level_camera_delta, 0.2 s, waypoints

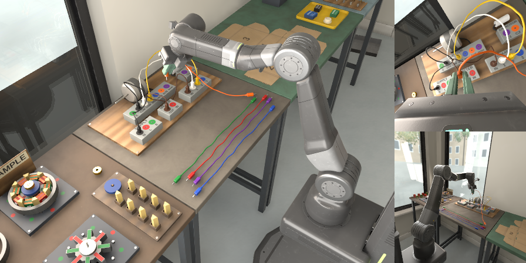R -131 805 1122, -42 88 23, 80 24 54, 11. Base. Camera 1839, -2 71 71, 100 3 0

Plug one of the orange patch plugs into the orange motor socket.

R500495531516490503489
